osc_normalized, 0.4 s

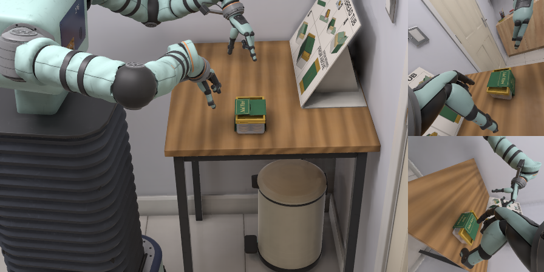R 455 14 941, 38 -4 -93, 6 100 -2, 42, tips 13 2 99, 13 76 99, 5 37 63. L 501 237 952, -2 -25 -97, -79 60 -14, 61, tips 13 11 103, 13 -89 104, 5 -37 63. Base. Camera 689 -1441 1868, -15 80 -58, 99 15 -5

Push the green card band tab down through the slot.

[-0.100, -0.171, 0.069, -0.012, 0.001, -0.072, -0.04, 0.000, 0.000, 0.000, 0.000, 0.000, 0.000, 0.000, 0.000, 0.000, 0.001, -0.001, 0.000, -0.003, -0.004, 0.004, -0.50, 0.000, 0.000, 0.000, 0.000, 0.000, 0.000, 0.000, 0.000, 0.000, 0.000, 0.000, 0.000]
